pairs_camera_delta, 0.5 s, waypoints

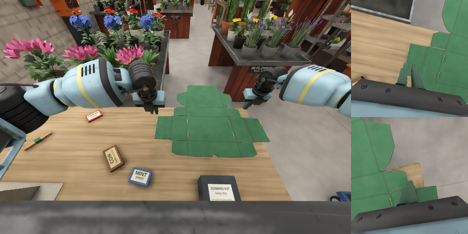R 389 -56 649, 0 50 87, 100 2 -1, 0. L -96 -26 530, 0 43 90, 100 2 -2, 11. Base. Head 0 50. Camera 518, 0 -64 -77

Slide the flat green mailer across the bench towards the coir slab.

R: position x=+0 y=+0 z=+0 rotation rx=+0.2 ry=+0.1 rz=+0.0 | L: position x=+62 y=-28 z=+110 rotation rx=+5.9 ry=+0.2 rz=+0.6 grip=-11 | base forward=+0 left=+0 turn_left=+0.0
